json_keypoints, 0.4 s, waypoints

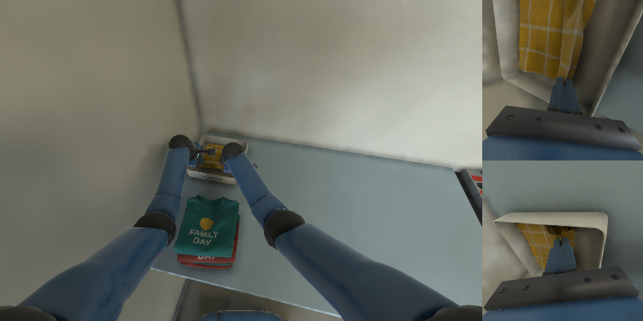R 708 45 72, 46 7 -89, -88 18 -44, 3. L 737 181 71, 43 -14 -89, -88 18 -45, 3. Base. Head 0 50. Camera 108 0 823, 64 0 -77, 0 -100 0
{"right": {"points": [653.2, 35.8, 177.9, 718.2, 42.7, 76.7, 698.4, 46.7, 66.7]}, "left": {"points": [686.1, 197.5, 178.3, 727.1, 183.1, 65.8, 747.5, 178.8, 76.2]}, "base": [0.0, 0.0, 0.000], "head": [0.000, 0.871]}

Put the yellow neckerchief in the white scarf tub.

{"right": {"points": [643.4, 37.2, 162.3, 701.0, 45.8, 56.9, 682.8, 49.5, 49.2]}, "left": {"points": [676.9, 198.9, 162.7, 710.7, 186.2, 47.7, 731.0, 181.9, 56.3]}, "base": [0.1, 0.1, 0.000], "head": [0.000, 0.873]}
